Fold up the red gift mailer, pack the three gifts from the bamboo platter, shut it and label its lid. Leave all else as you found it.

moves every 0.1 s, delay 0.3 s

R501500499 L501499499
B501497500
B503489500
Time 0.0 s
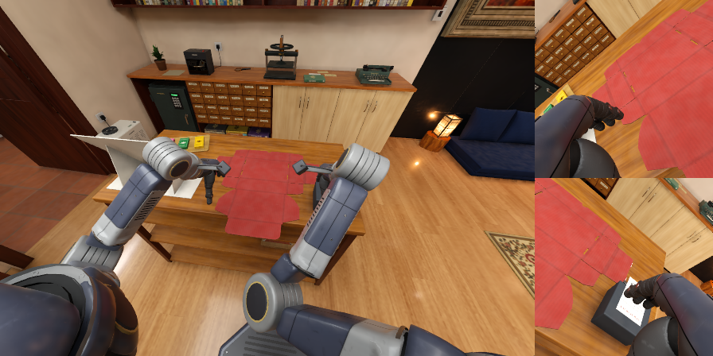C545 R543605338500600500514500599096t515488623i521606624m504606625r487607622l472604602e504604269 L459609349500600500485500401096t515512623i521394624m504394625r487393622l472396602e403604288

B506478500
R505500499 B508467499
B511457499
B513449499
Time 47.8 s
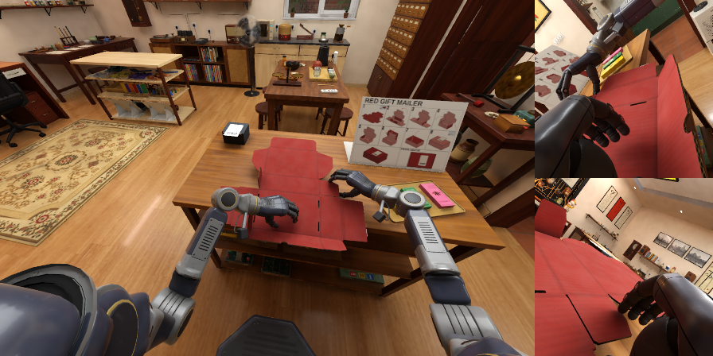C545 R569634370456576547448435556051t515514624i521580625m504580625r488580622l473582609e599617257 L517639333537593506408537485050t515485624i521420625m504420625r488420622l473418609e442634267

L500490501t500501500
L500491506t500501500
L499492521
L499493533
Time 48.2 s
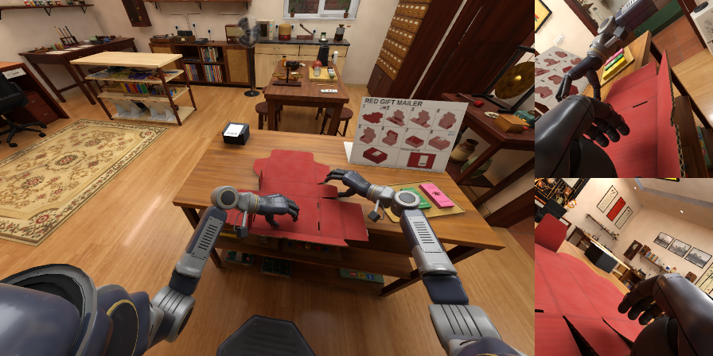C545 R566634370456576547448436556051t515514625i521580625m504580625r488580622l473582609e599617257 L517636333537593506408537485050t515486624i521420625m504420625r488420622l473418609e442633269

L499494538
Rt501501500 L500497532
L500502516
L499508503
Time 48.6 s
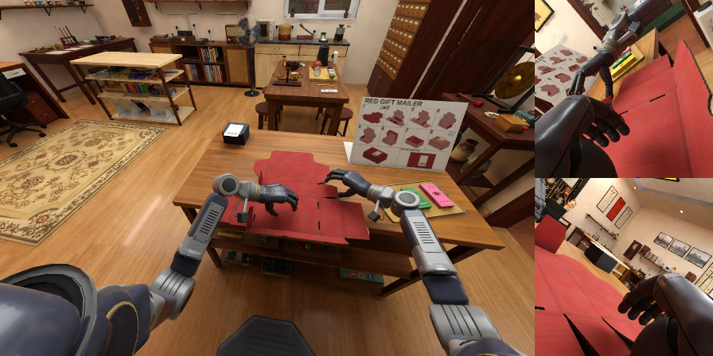C545 R567634370456576547448435556051t515514625i521580625m504580625r488580622l473582609e599617257 L517633344537593506408537485051t515486624i521420625m504420625r488420622l473418609e440630278

L499515498
R498495499 L499517499
R494485501 L500512499
R488478503
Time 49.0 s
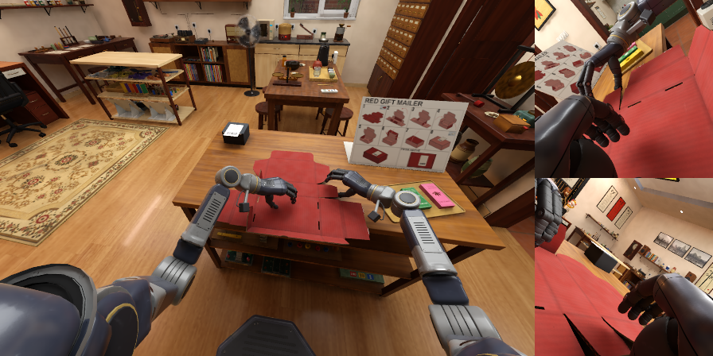C545 R566634370456576547448435556051t515514625i521580625m504580625r488580622l473582609e599617257 L517636350537593506409538485050t515486624i521420625m504420625r488420622l473418609e440627283

R478481504
R470488505t500502499 Lt499505501
R466492505e499498507
R467495505 Lt498506501
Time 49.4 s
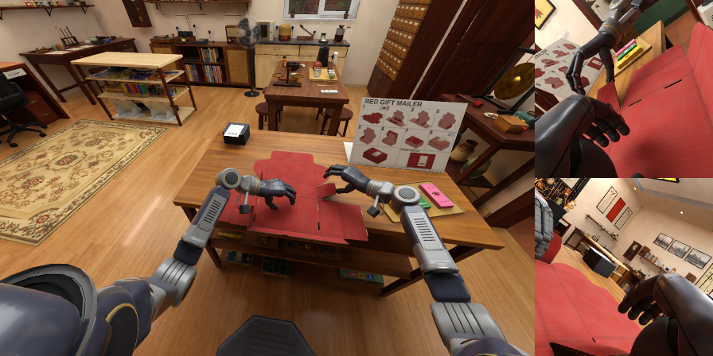C545 R562627371456577547448436556051t515514625i521580625m504580625r488580622l473582609e600616259 L516637351536593507408537485047t516482623i521420625m504420625r488420622l473418609e441627284

R468500504 Lt498507502
R470506504
R475513504t501501501 L502510498t498508501
R481517503 Lt498509501
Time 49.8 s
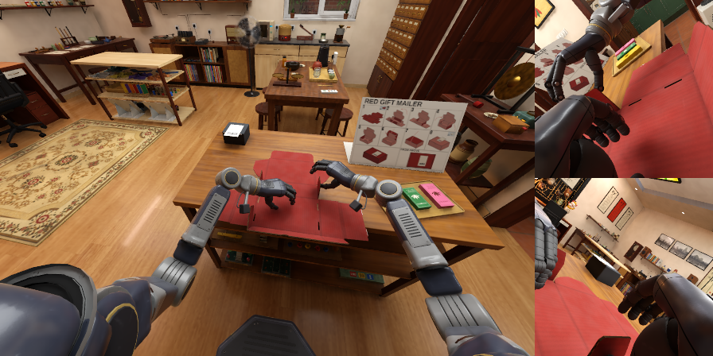C545 R549624373456577547447436556050t515514624i521580625m504580625r488580622l473582609e599615262 L516637351536593506408536485047t516483623i521420625m504420625r488420622l473418609e441627284

R488518502
R493516501 Lt497510501
Lt497511501
R499503500
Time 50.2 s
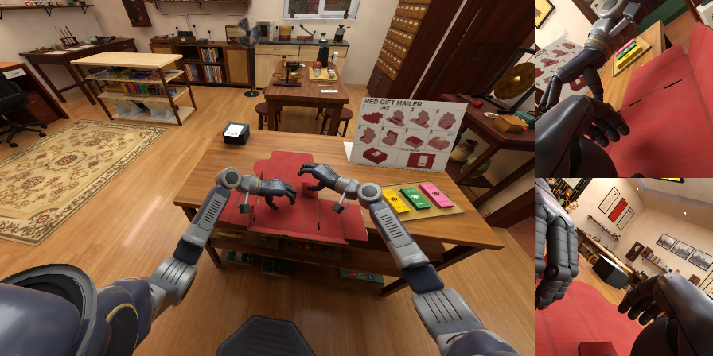C545 R538631375456577547448436556049t515515624i521580625m504580625r488580622l473582609e594618264 L516636351536593506408537485047t516483624i521420625m504420625r488420622l473418609e441627284

Rt501497500 Lt497512500
Rt501496500
R502498500 Lt497512500
R509486499t501495500e511493500 L501513499t497513500
R515478498499499499500 L501514499
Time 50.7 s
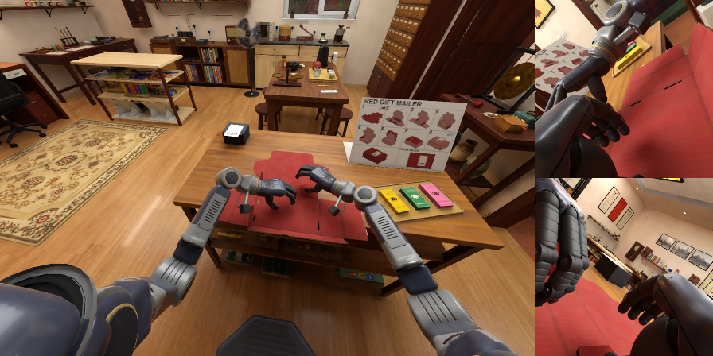C545 R538633375456576547448435556047t515517624i521580625m504580625r488580622l473582609e592619264 L516636351536593506408537485048t515483625i521420625m504420625r488420622l473418609e441627285

R516482498496495496500 L502515498t497514500
R513490498493490493500 L502516499
R511494499491486490500t500501500 Lt497515500
R508496499490484488500
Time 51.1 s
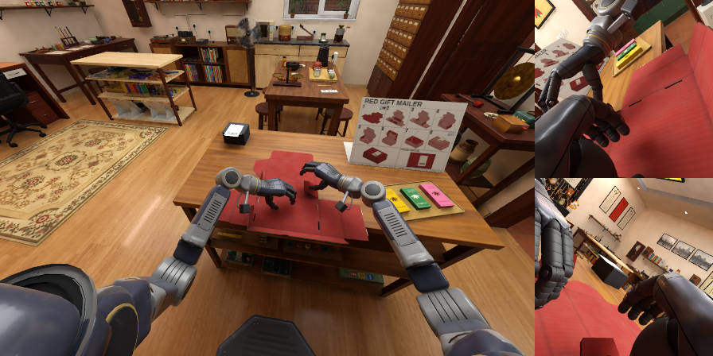C545 R543626374457579544444438556052t516513624i521580625m504580625r488580622l473582609e598614266 L516636351536593507408537485048t515483624i521420625m504420625r488420622l473418609e441627285

R507497499491483486500 Lt496516500
R506498497493483485500 Lt496517500
R505501496495484484500
R504503495496483484500 Lt495518499
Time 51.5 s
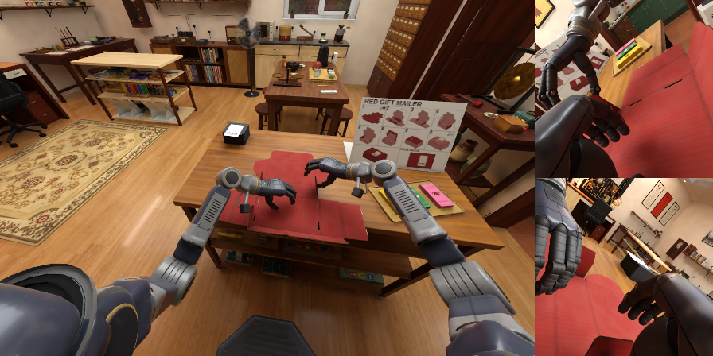C545 R547625373462589525426455549051t516513624i521580625m504580625r488580622l473582609e602604274 L516636351536593507408536485048t516483624i521420625m504420625r488420622l473418609e441627285

R503506494497482484500e495473521
R501508493497482483500 Lt495518500
R500510492497483483500
R499509493498485487500 L501515498
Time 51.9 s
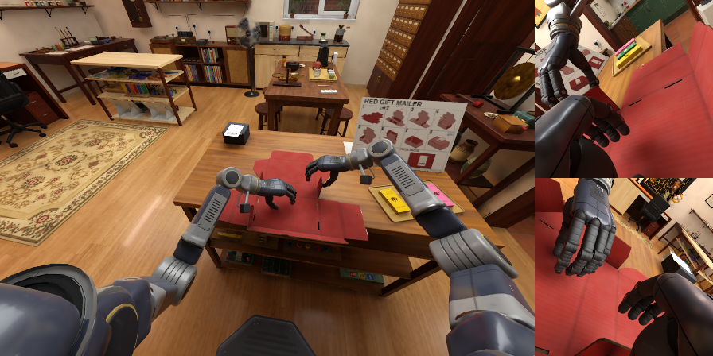C545 R550626369483598510406481526051t516514624i521580625m504580625r488580622l473582609e601589287 L516636351536593506408536485049t516484623i521420625m504420625r488420622l473418609e441627285

R499505497499492493500 Lt495517500
hold
R500500500500500500500
hold
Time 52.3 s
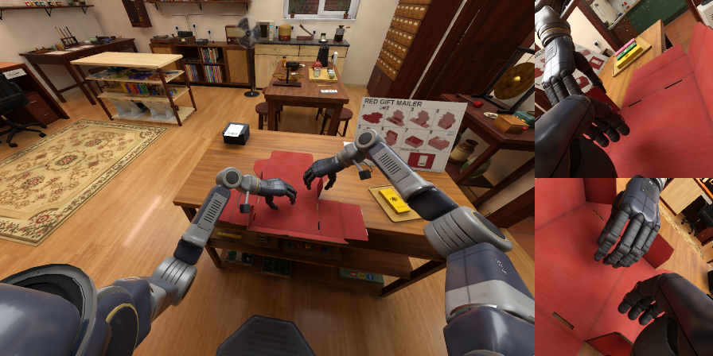C545 R550629366500600505400500507051t516514624i521580625m504580625r488580622l473582609e598583293 L517636351536593507408536485048t515484624i521420625m504420625r488420622l473418609e441627285

Rt499505500i500495500m500496500r500495500l500495500
R501501500
R503502500t500505500i500495500m500496500r500495500l500496500
R504502500t500504500i500495500m500496500r500495500l500495500
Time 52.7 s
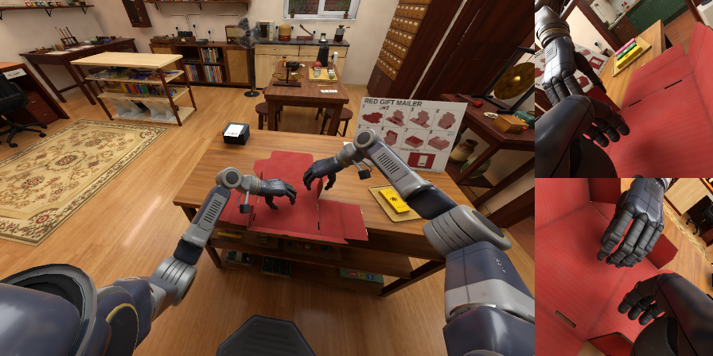C545 R550629366500600505400500507049t515515624i521579625m504579625r488579622l473581609e598583293 L516636351536593507408536485048t515484624i521420625m504420625r488420622l473418609e441627285

R503501500t500504500i500495500m500496500r500495500
R503501500i500495500m500496500r500495500l500495500
R503501500t500504500i500495500m500496500r500495500l500495500
R503501500i500495500m500496500r500495500l500495500
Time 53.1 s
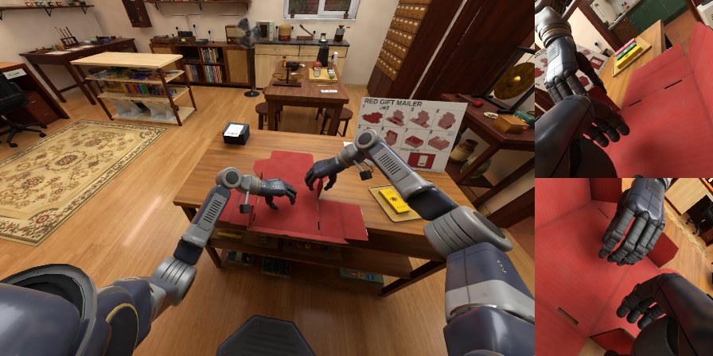C545 R552630366500600505400500507037t515521624i521571625m504573625r488572622l473574609e598583292 L516636351536593507408536485048t515484624i521420625m504420625r488420622l473418609e441627285

R503501500t500504500i500495500m500496500r500495500l500495500
Rt500504500i500495500m500496500r500495500l500495500
Rt500504500i500495500m500496500r500495500l500495500
Rt500504500i500495500m500496500r500495500l500495500 Lt496518499
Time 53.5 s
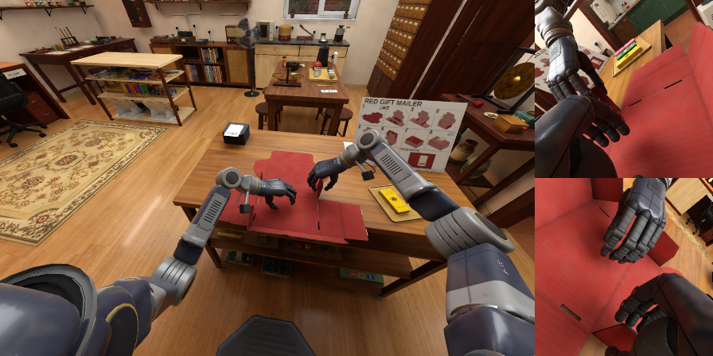C545 R553630366500600505400500507027t515524624i521565625m504568625r488566622l472568609e599583292 L516636351536593507408536485048t515484624i521420625m504420625r488420622l473418609e441627285

Rt500504500i500495500m500496500r500495500l500495500
Rt500504500i500495500m500496500r500494500l500495500
Rt500504500i500494500m500496500r500494500l500495500 Lt496517500
Rt500505500i500494500m500496500r500494500l500494500
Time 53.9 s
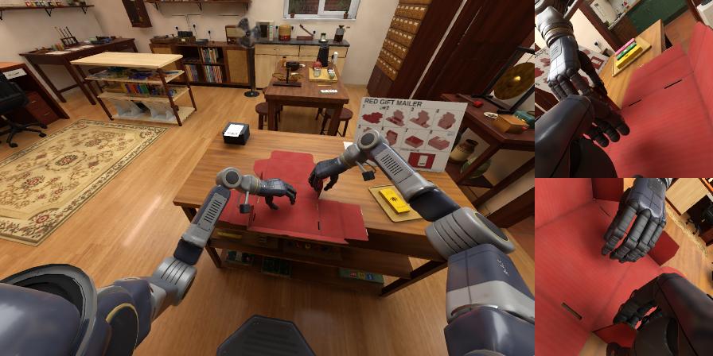C545 R553630366500600505400500507017t515529624i521559626m504563625r488559622l472561609e599583292 L516637351536593507408536485049t515484623i521420625m504420625r488420622l473418609e441627285

Rt500505500i500494499m500496500r500495500l500495500 Lt496515500
Rt500505500m500496500 Lt496515501
Rt500505500i500499500m500496500 Lt496514501
Rt499500500m500496500 Lt496513501
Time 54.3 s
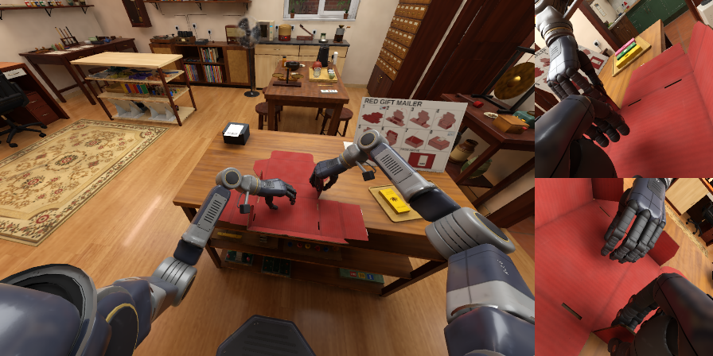C545 R553630366500600505400500507006t515535624i521552626m504558625r488552622l472555609e599583292 L516637351536593507408536485049t515484622i521420625m504420625r488420622l473418609e441627285

Rm500496501 Lt497512501
Rt500506499i500496499m500500499r500497500l500496500
Rt503525491i499488495m500497497 Lt497511501
Rt505538480i498480490m500493495
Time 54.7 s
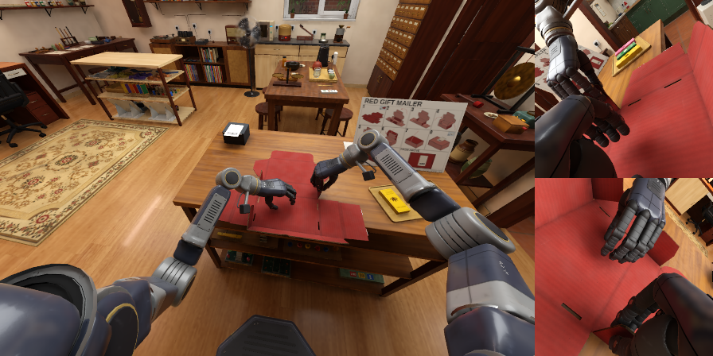C545 R553630366500600505400500507003t515535625i521552626m504553625r488551622l472553609e599583292 L516637351536593507408536485048t515484622i521420625m504420625r488420622l473418609e441627285

Rt506542475i497475487m501491496r501492496
R500501500t506540476i497474486m501492496 Lt496511501
Rm501491496r502490495
R501502501r503492496 Lt497510502
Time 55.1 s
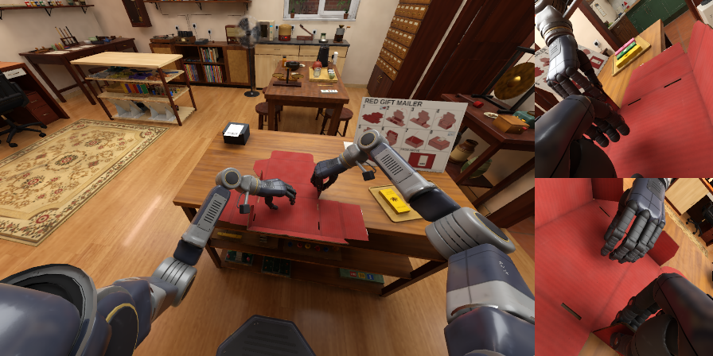C545 R553630366500600505400500507000t516540624i521552626m504552623r487550623l472549609e599583292 L516637351536593506408536485047t516483622i521420625m504420625r488420622l473418609e441627284

R501503501
hold
hold
R500502490507502499500 Lt497511502
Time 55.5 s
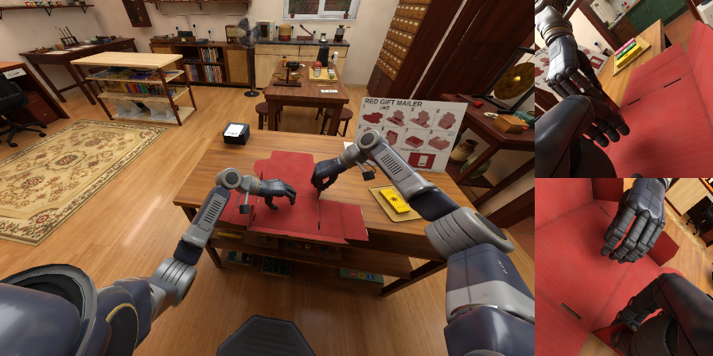C545 R553630366500600505400500506000t516540624i521552626m505551624r488549622l472549609e599583292 L516637351536593507408537485047t515482622i521420625m504420625r488420622l473418609e441627284

R497501480513505498500
R495503475515507498500e529518461 Lt496512502
R494505478514509498500
R493508481513510498500t506540476r501491495l502498499 Lt493512501
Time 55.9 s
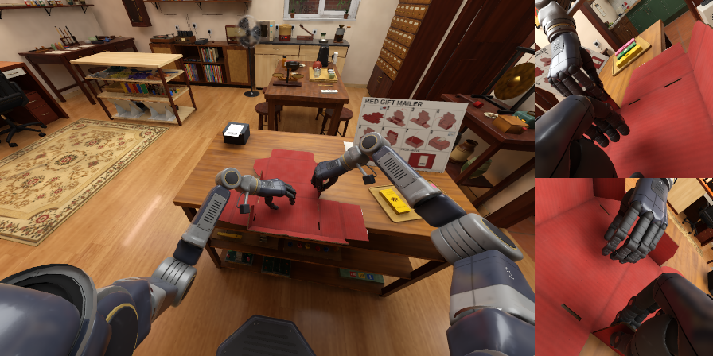C545 R553630364501599513400500508000t516540624i521552626m505551624r488549622l472549609e601585289 L516637351536593506408537485046t517482623i521420625m504420625r488420622l473418609e441627284

R491511484512511498500 Lt492512501
R490514485511511498500t507541475i497477487r501492496 Lt491512501
R490517485510512497500 Lt490512501
R491519487509513497500 Lt490513501
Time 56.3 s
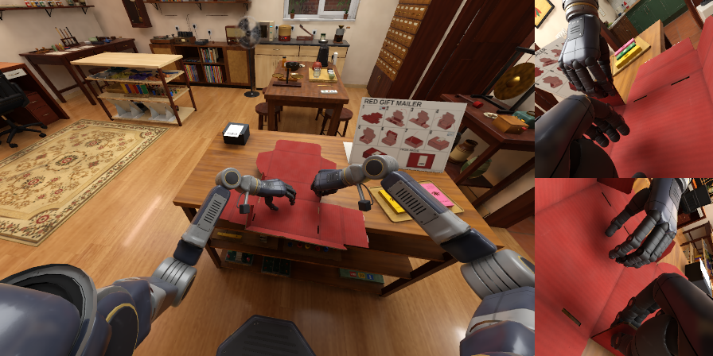C545 R551630358510592537403501524000t513539624i521550625m505551624r487551623l471552610e612593271 L516637351536593506408536485047t519483623i521420625m504420625r488420622l473418609e441627285

R491520490508513497500 Lt489513501
R492521493507512498500
R494522496505511498500 Lt490514500
R498523499502508500500 Lt490515500
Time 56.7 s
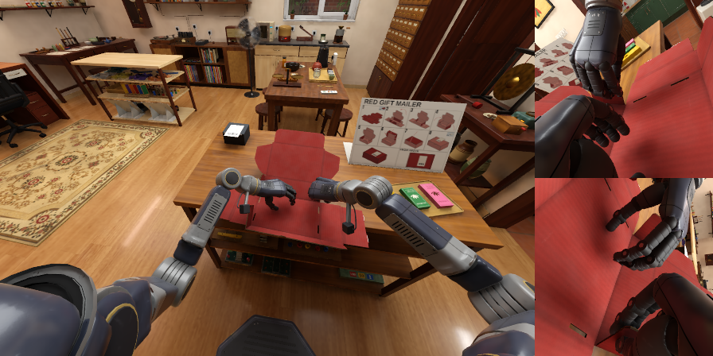C545 R548632354523583551409501540000t506538623i521547624m505550623r486552623l470555611e612601264 L517637351536593506408536485047t517482624i521420625m504420625r488420622l473418609e441627285

R500524500t519541477i499491495
R503522502i500496498 Lt491516499
hold
R504518504l505490497 Lt492517499
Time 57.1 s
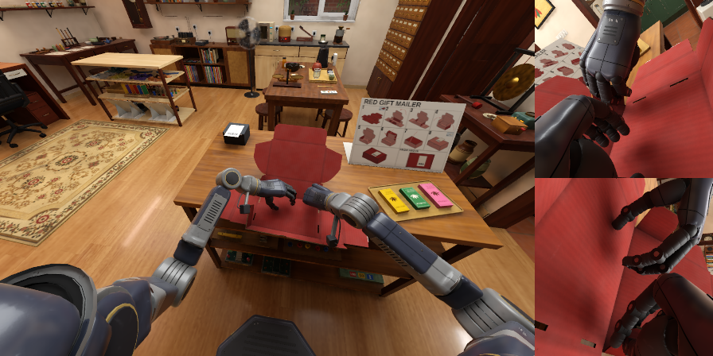C545 R546635353531578555413500549000t498540621i519531615m505550624r486553624l467559612e608608261 L517637351536593506408537485047t515482624i521420625m504420625r488420622l473418609e441628286

hold
R504517504t517531487m499494497r502492497l502495499 Lt493517500
R504514504t506511498m500498499r501497499l501497500
R504509505t500499500i500501500m501500500r500501500l501500500
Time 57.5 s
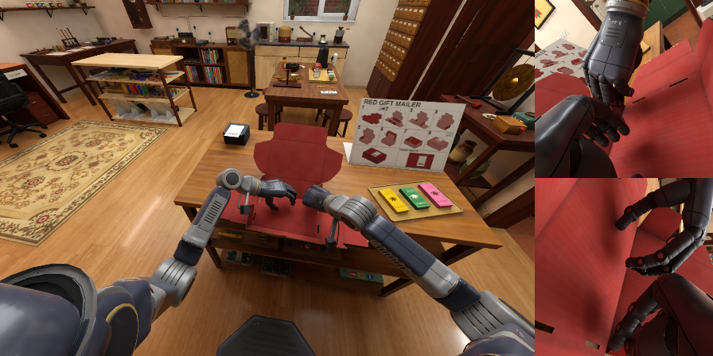C545 R546636353531577555413501549000t498540621i519531616m505551624r486554624l468559611e608609261 L517637352536593506408537485047t515483623i521420625m504420625r488420622l473418609e441628286

R504505506t501497501i500503501m501502500r500502499l501501500e503495502
R502498506498500503500t502497500i500505501m500503500r500504500l503501499
R503494505495496503500t503498500i500505501m500505500r500504500l500504500
R504493505490493504500t511489502i501520506m500513501r500516500l504513498 Lt490515500
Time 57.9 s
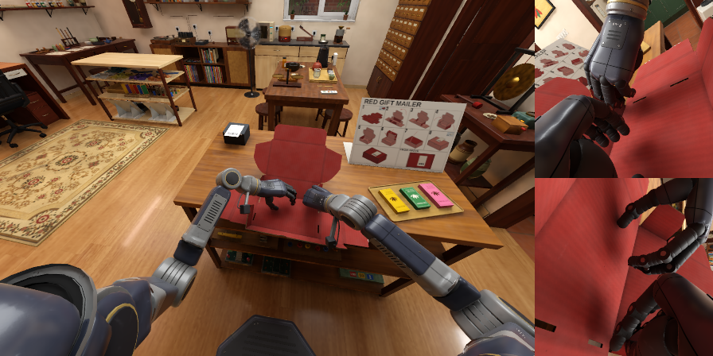C545 R547637353531579552413501550000t495537621i519532616m506552624r485555624l468561612e608607261 L517637351536593506408537484049t517484623i521420625m504420625r488420622l473418609e441627285

R505493506488492504500t512488503i502527508m499514501r501512498l502510498
R505493506488491505500t514490502i500524507m499511501r502510498 Lt490514500
R505494506488491505500t509496501i499517503r502502498l501502499
R505493506487491505500t505499500m499502500l501501500
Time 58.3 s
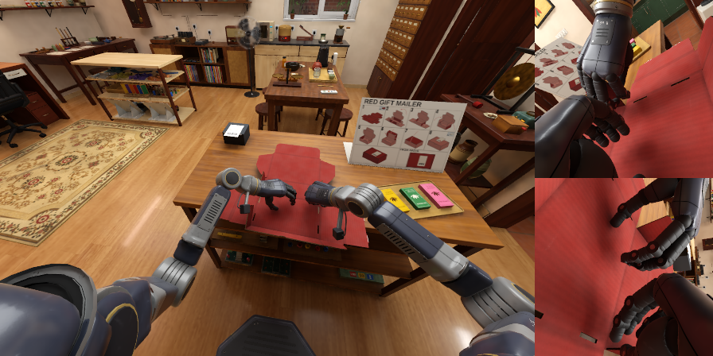C545 R548634354523587544409502542015t505527623i522551622m505564625r486568623l471571610e612599266 L517637351536593506408536484049t518484623i521420625m504420625r488420622l473418609e441627285

R505493506487491505500t502501500i500505501l501500500
R504494506488491505500 Lt490513501
R504495506488491504500
R504495506489492504500i500501500
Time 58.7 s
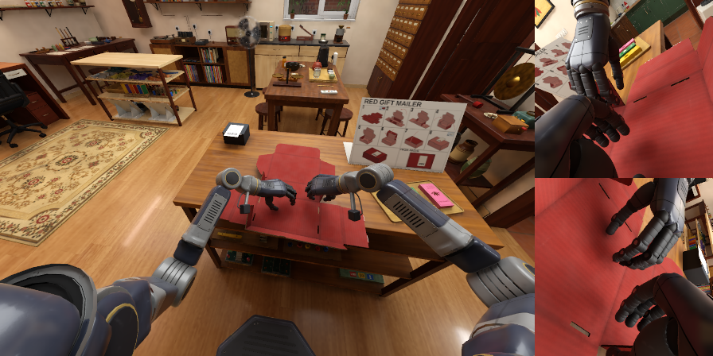C545 R550631356511595530404502529030t514524624i521568625m504569625r488570621l472573609e612592273 L517637351536593506408536484049t517484623i521420625m504420625r488420622l473418609e441627285

R502496504493495503500
Lt489514500
hold
hold
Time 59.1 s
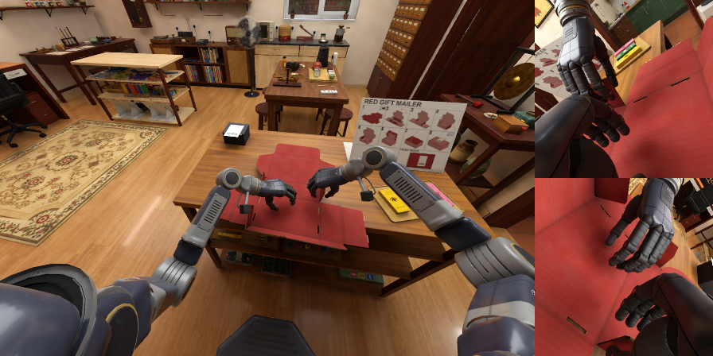C545 R551629357502599516402499517029t515525624i521569625m504569625r488570621l472572609e609589280 L517637351536593506408536484048t518483624i521420625m504420625r488420622l473418609e441627285

R502502503497500500500t500504500i500495500m500496500r500496500l500495500
R504502506495499500500 Lt489515499
R504501508495499501500i500495500m500496500r500496500l500495500
R505501507494499501500t500503500i500495500m500496500r500496500l500495500
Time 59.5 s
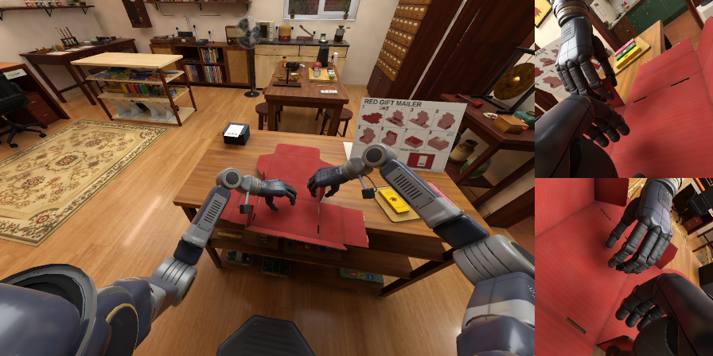C545 R552629357502599514401500517028t515525624i521568625m504568625r488569621l472571609e608588281 L517637351536593506408536484048t517483624i521420625m504420625r488420622l473418609e441627285

R505502506494499501500t500503500i500495500m500496500r500496500l500494500
R504501506495499500500i500495500m500495500r500496500l500494500
Rt500503500i500495500m500495500r500496500l500494500
R500501502499500500500t500503500i500495500m500495500r500496500l500494500
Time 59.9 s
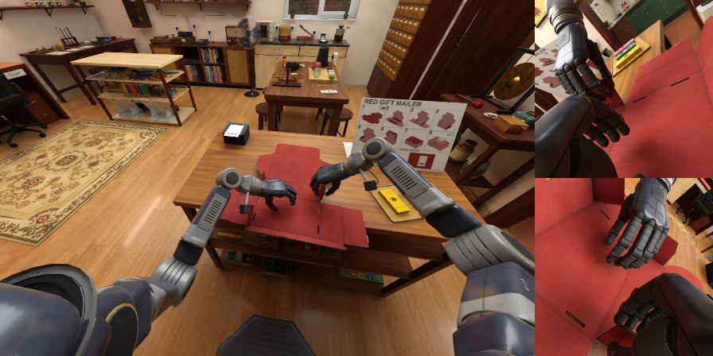C545 R554629359501600507401500516018t515529624i521562625m504563625r488564621l472565609e606587284 L517637351536593506408536484048t517484623i521420625m504420625r488420622l473418609e441627285

R500501501t500503500i500495500m500495500r500496500l500494500 Lt488515500
Rt500504500i500494500m500495500r500496500l500495500
Ri500495500m500495500r500496500
Rt500504500m500495500r500496500
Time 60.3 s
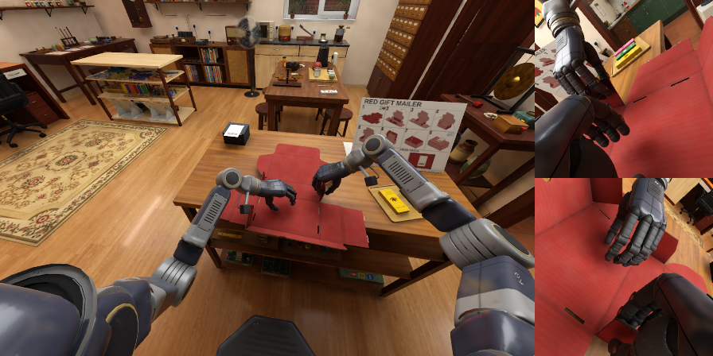C545 R554630360501600503401500515009t515533624i521556626m504557625r488559621l472557610e604585287 L517637351536593506408536484048t517484623i521420625m504420625r488420622l473418609e441627285

Rt500502500m500497500r500496500
Rt501515495i499490496m500497498r500492500l500496500
Rt504530486i498482492m501494496
Rt506540476i498476487m501490493
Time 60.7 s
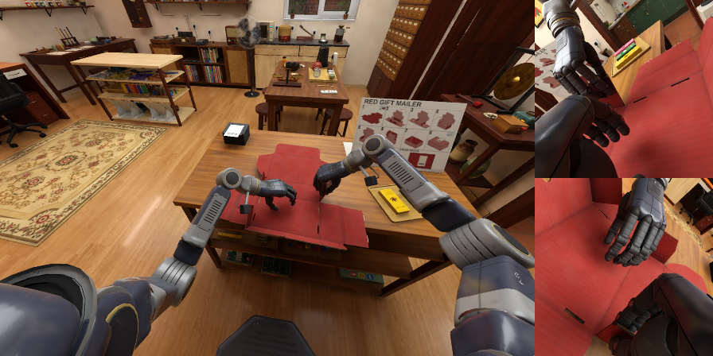C545 R554629360501600503401500515001t515536624i521552626m504551626r488554621l472553610e604585287 L517637351536593506408536484048t517484624i521420625m504420625r488420622l473418609e441627285

Rt506539477r501494497
Ri497474486m501489494r502493496
hold
hold
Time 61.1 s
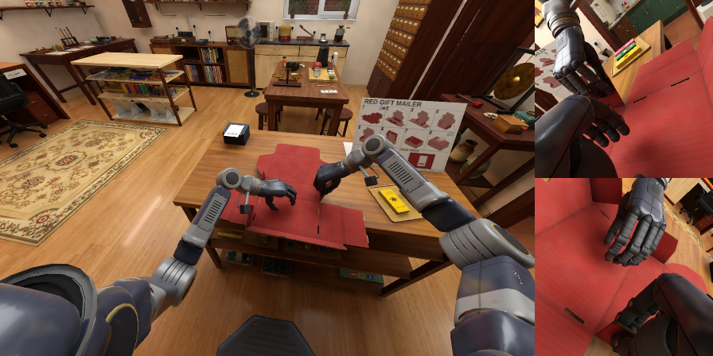C545 R554630360501600503401500515000t515539623i521551626m504551624r487549622l472549610e604585287 L517637351536593506408536484048t517484624i521420625m504420625r488420622l473418609e441627285

Ri498475487r501494497l500501500
Rl499507500 Lt488516499
hold
Rl500508500
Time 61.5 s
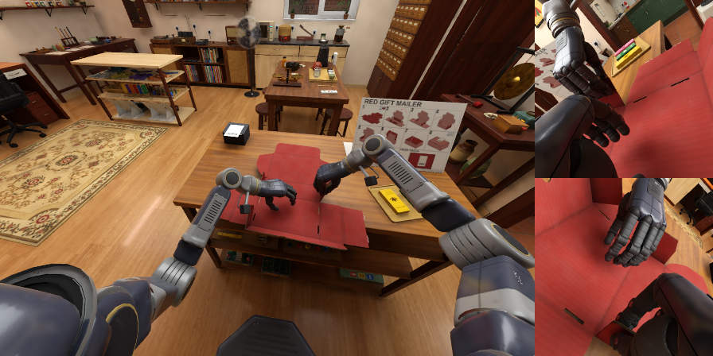C545 R554629360500600503401500515000t516539623i521550626m508550624r488549622l473549610e604585287 L517637351536593506408536484048t517484624i521420625m504420625r488420622l473418609e441627285

Rl500508500 Lt488516500
Rl501509500
Rl500510500 Lt488515500
hold
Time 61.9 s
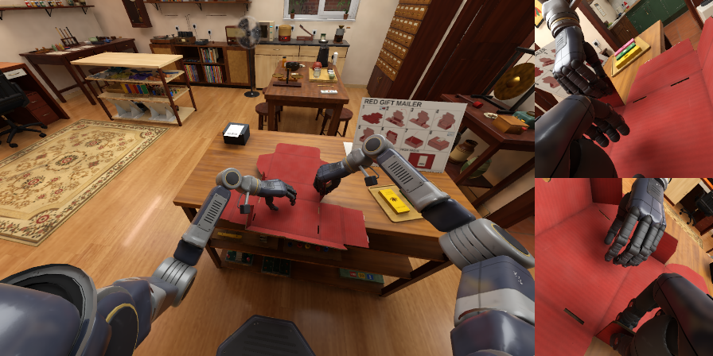C545 R554629360500600503401500515000t516539623i521551626m508550624r488549622l472559609e604585287 L517637351536593506408536484048t517484623i521420625m504420625r488420622l473418609e441627285

hold
hold
R500501497506501499500e510502489
R498501494513501498500
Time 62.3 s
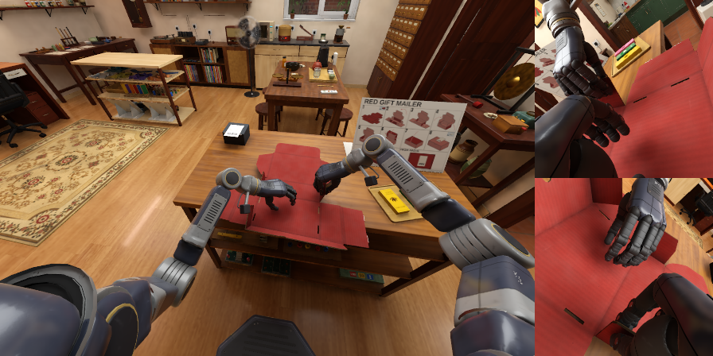C545 R554629360500600503401500515000t516539623i521550626m508550624r488549622l472568610e604585287 L517637351536593506408536484048t517483624i521420625m504420625r488420622l473418609e441627285

R498501492516501497500 Lt488516499
R497501492516501497500
R497502492515502498500
R497503492515503498500e511512475 Lt488516500
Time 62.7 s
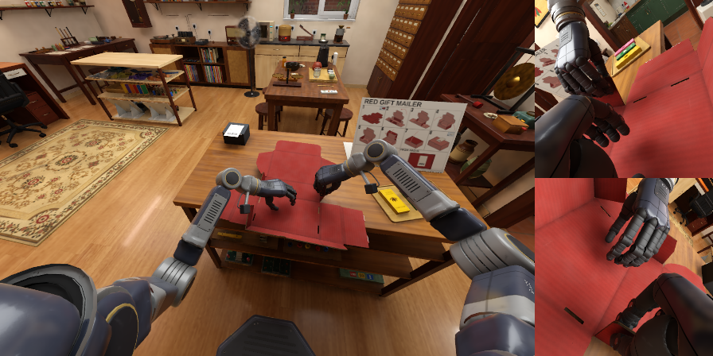C545 R554629359503598519401500516000t516539623i521550626m508550624r488549622l472569610e609588280 L517637351536593506408536484048t517483623i521420625m504420625r488420622l473418609e441627285

R496504492515503497500
R495506491515504497500 Lt488515500
R494509489514506497500
R494511489512506497500
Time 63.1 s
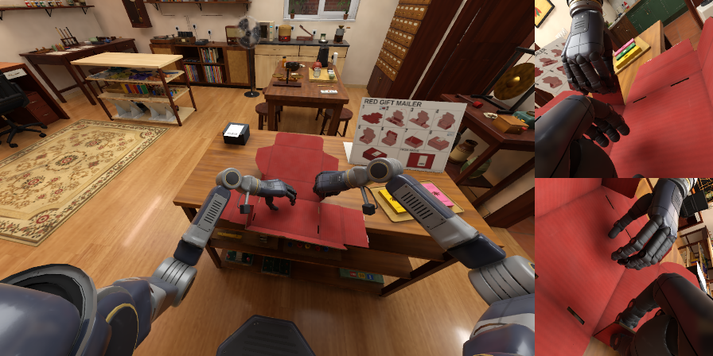C545 R553629356508591541402500519000t515539623i521550625m508550624r488550622l472569610e614593269 L517637351536593506408536484049t516484623i521420625m504420625r488420622l473418609e441627285

R495510493506504498500
R497508497501502500500
hold
Lt489515500
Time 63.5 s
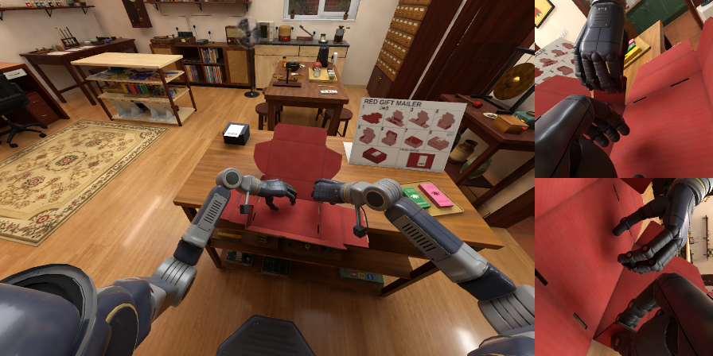C545 R551630353515581556403500526000t514538623i521550625m508550624r488551622l472569610e614600260 L517637351536593506408536484048t516484623i521420625m504420625r488420622l473418609e441627285

R500507499498501500500
R498511494499506500500
R495516489500511500500
R492519489500514499500
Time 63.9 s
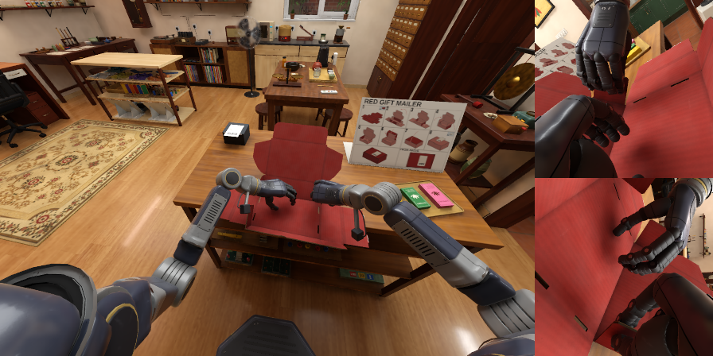C545 R551630353516581557404500527000t514538623i521550625m508550624r488551622l472569610e614600259 L517637351536593506408536484048t516484624i521420625m504420625r488420622l473418609e441627285

R491520493499515500500
R492520496498516500500e480523498
R494518498498515501500t510538477e481520499 Lt490516499
R497514500497509501500e487513499
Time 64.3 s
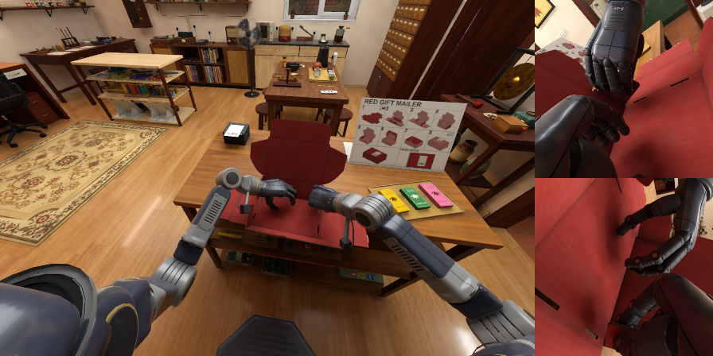C545 R548634349525579556409500541000t512539623i520549625m508550624r488552623l472569610e611606256 L517637351536593506408536484048t516483624i521420625m504420625r488420622l473418609e441627285

R500510501497504500500e494506500 Lt490517500
R502508501
hold
hold
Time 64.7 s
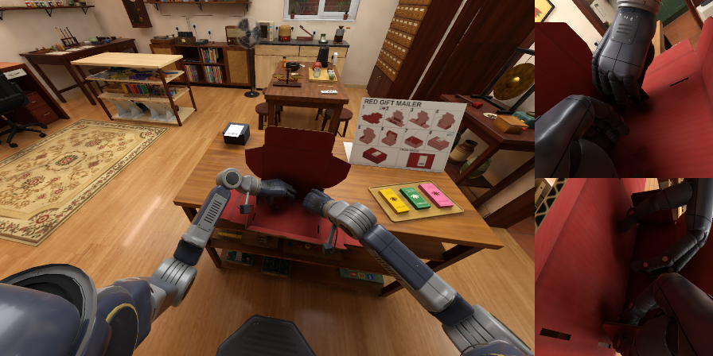C545 R546637348534579552417499555000t512538623i520549625m508550624r488551622l472569610e604615255 L517637351536593506408537484048t516483623i521420625m504420625r488420622l473418609e441628285

R502508504497498501500 Lt490517499
R502508507497495501500
R503508509497495500500
R504508511498495500500 Lt490518499
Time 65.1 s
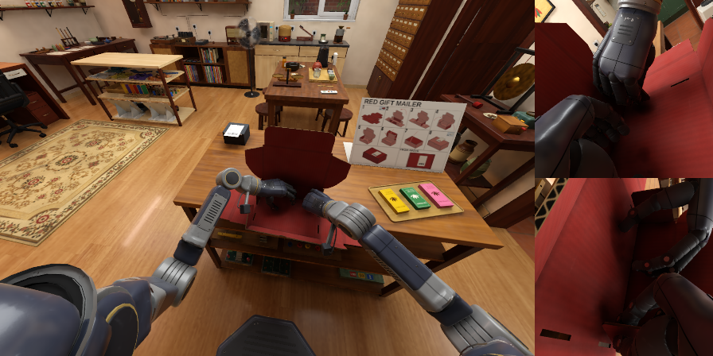C545 R546637348533579552416499554000t512538623i520550625m508550624r488551622l472569610e604614256 L517637351536593506408537484048t516483624i521420625m504420625r488420622l473418609e441627285

R505509510498497500500 Lt491518499
hold
hold
L501502503500500500500t493519500
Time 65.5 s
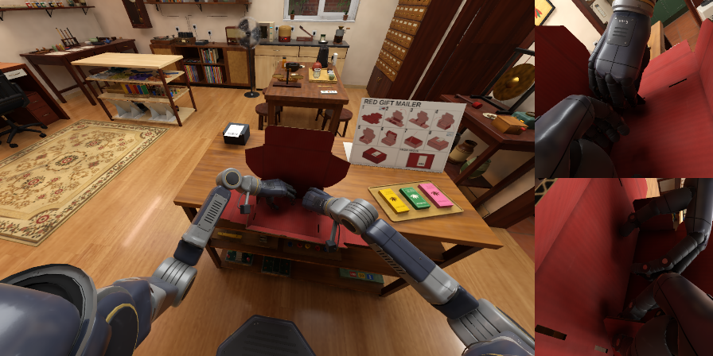C545 R545637351528579554412499548000t513539623i521551626m508550624r488549621l472569610e607611258 L517637351536593506408537485047t515483623i521420625m504420625r488420622l473418609e441628285

hold
L500503502t496515499
Lt498510499
Lt499508499
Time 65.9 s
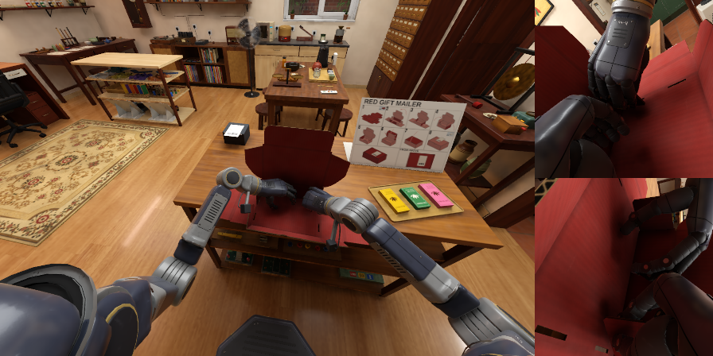C545 R545637350528579554412499547000t513539623i521551626m508550624r488549621l472569610e606611257 L517636351536593506408536484055t511490624i521420625m504420625r488420622l473418609e441627285

Lt500507500
L500500501500500500500t501506500
Lt501505500
Lt502502500
